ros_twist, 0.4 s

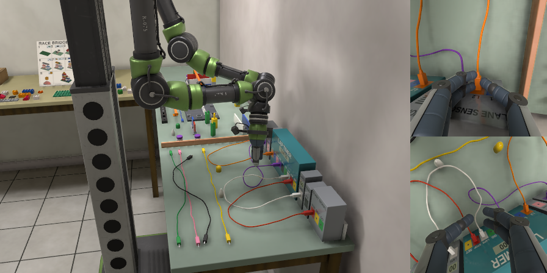R 397 -205 902, 8 22 -97, 33 91 24, 15, tips 0 -17 145, 12 16 147, -12 15 146. L 491 81 838, -6 -20 -98, 12 97 -21, 5, tips 0 10 144, 12 -11 147, -12 -11 147. Base. Camera 70 -1223 1508, 13 89 -44, 99 -16 -2

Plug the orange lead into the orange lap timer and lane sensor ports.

right_twist: {linear: {x: 0.001, y: 0.000, z: 0.000}, angular: {x: 0.00, y: 0.00, z: 0.00}}
right_gripper: {position: 0.016}
right_thumb: {thumb_x: 0.000, thumb_y: 0.000, thumb_z: 0.000}
right_index: {index_x: 0.000, index_y: 0.000, index_z: 0.000}
right_middle: {middle_x: 0.000, middle_y: 0.000, middle_z: 0.000}
left_twist: {linear: {x: -0.020, y: 0.000, z: -0.003}, angular: {x: 0.00, y: 0.00, z: 0.00}}
left_gripper: {position: 0.000}
left_thumb: {thumb_x: 0.000, thumb_y: 0.000, thumb_z: 0.000}
left_index: {index_x: 0.000, index_y: 0.000, index_z: 0.000}
left_middle: {middle_x: 0.000, middle_y: 0.000, middle_z: 0.000}
cmd_vel: {linear: {x: 0.000, y: 0.000}, angular: {z: 0.000}}
